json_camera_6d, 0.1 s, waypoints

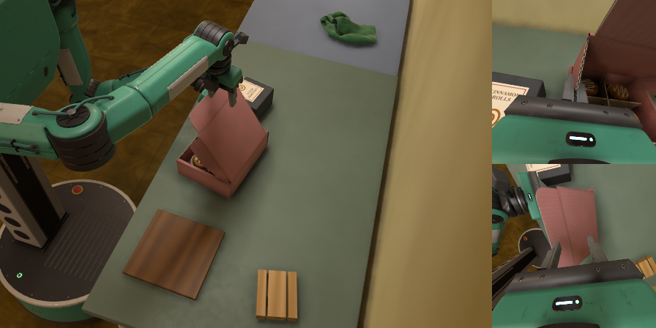R -62 -176 1185, 4 47 88, 86 43 -27, 54. L -19 -163 1381, 79 61 5, -49 68 -55, 2. Base. Camera 1113, 4 -61 -79
{"right": {"position": [-0.062, -0.176, 1.185], "rotation": [0.506, -0.772, 0.386, 0.862, 0.429, -0.272], "gripper": 0.054}, "left": {"position": [-0.019, -0.163, 1.381], "rotation": [0.369, -0.412, -0.833, -0.487, 0.678, -0.551], "gripper": 0.002}, "base": [0.000, 0.000, 0.000]}

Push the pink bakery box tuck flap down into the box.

{"right": {"position": [-0.073, -0.161, 1.209], "rotation": [0.506, -0.772, 0.386, 0.861, 0.429, -0.272], "gripper": 0.054}, "left": {"position": [-0.018, -0.162, 1.380], "rotation": [0.369, -0.414, -0.832, -0.491, 0.673, -0.553], "gripper": 0.005}, "base": [0.000, -0.001, 0.000]}
